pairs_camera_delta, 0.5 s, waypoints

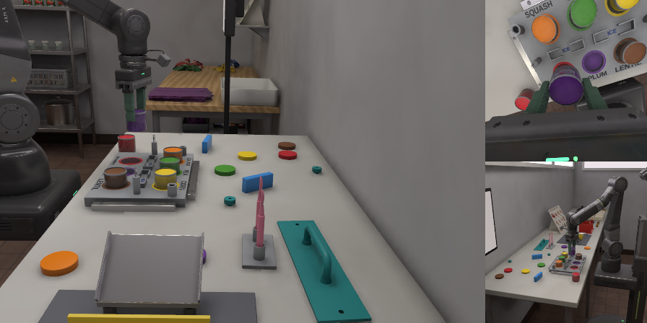R -279 -124 1073, -3 94 34, -21 32 -92, 51. Base. Camera 1268, 4 -94 -33

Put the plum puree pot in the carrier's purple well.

position x=-22 y=+74 z=-50 rotation rx=-0.4 ry=+0.0 rz=+0.0 grip=-2
